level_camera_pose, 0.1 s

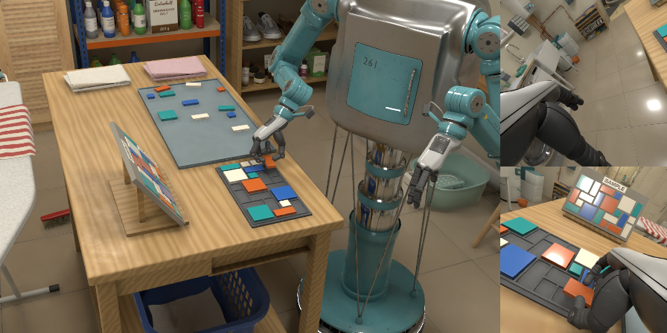R 81 901 1438, 9 95 -29, -95 0 -31, 11, tips 17 28 107, 18 64 108, 7 45 63. L 434 776 1140, 1 100 2, 62 -3 78, 96, tips 15 12 123, 21 -106 124, 4 -106 125. Base. Camera 1782, 2 54 84, 100 -3 0
R520725610509595471405500469011t500500500i500500500m500500500 L609694535501600502562497578096t500500500i500500500m500500500 B500500500

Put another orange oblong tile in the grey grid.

R522727608511595471407500464000t500506497i501493497
